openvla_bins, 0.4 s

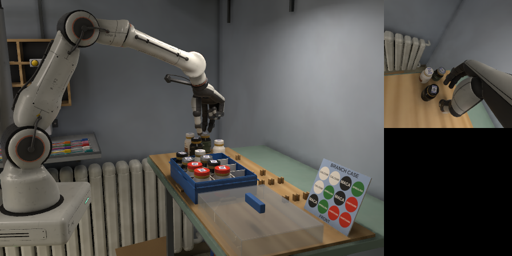R 46 2 1462, 1 98 20, 44 -18 88, 48, tips 21 31 176, 34 101 178, 9 101 178, -14 57 94, -30 56 85. Base. Camera 446, -1 -98 -21

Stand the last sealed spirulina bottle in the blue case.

134 115 195 129 130 129 90 128 128 128 128 128 128 128 128 128 128 128 128 128 128 128 128 128 128
